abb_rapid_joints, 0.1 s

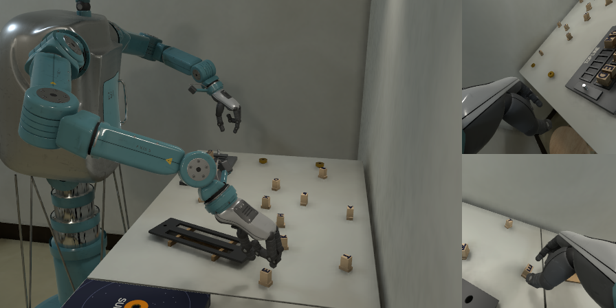R joints 47 77 -57 82 61 -34 56, 532 -548 61, 15 22 -96, 82 -57 0, 19, tips 15 23 124, 15 70 125, 7 44 74. L joints 62 73 -73 116 56 -44 27, 477 297 82, 0 0 -100, -91 42 0, 19, tips 15 -23 124, 15 -71 126, 6 -43 74. Torso joints 267. Base. Camera 460 -1396 564, 1 95 -32, 100 -2 0
T_ROB_R: MoveAbsJ [46.7,76.6,-56.5,81.6,60.9,-34.2,56.4], vmax, fine, tool0;
T_ROB_R: g_MoveTo 19.0;
T_ROB_R: Set_thumb [14.9,22.9,124.4];
T_ROB_R: Set_index [15.1,70.4,125.4];
T_ROB_R: Set_middle [6.6,43.5,74.2];
T_ROB_L: MoveAbsJ [62.0,73.0,-72.8,116.2,56.3,-43.6,26.7], vmax, fine, tool0;
T_ROB_L: g_MoveTo 19.4;
T_ROB_L: Set_thumb [14.9,-22.6,124.4];
T_ROB_L: Set_index [15.3,-70.7,125.7];
T_ROB_L: Set_middle [6.5,-43.2,73.6];
Set_torso [267.0];
Set_base [0.0,0.0,0.0];

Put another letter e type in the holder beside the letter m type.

T_ROB_R: MoveAbsJ [46.6,75.9,-56.4,81.0,59.0,-34.8,58.5], vmax, fine, tool0;
T_ROB_R: g_MoveTo 19.1;
T_ROB_R: Set_thumb [15.0,23.0,124.4];
T_ROB_R: Set_index [14.7,70.2,125.3];
T_ROB_R: Set_middle [6.5,43.7,73.7];
T_ROB_L: g_MoveTo 19.0;
T_ROB_L: Set_thumb [15.0,-22.0,124.4];
T_ROB_L: Set_index [15.3,-70.4,125.7];
T_ROB_L: Set_middle [6.5,-43.4,73.6];
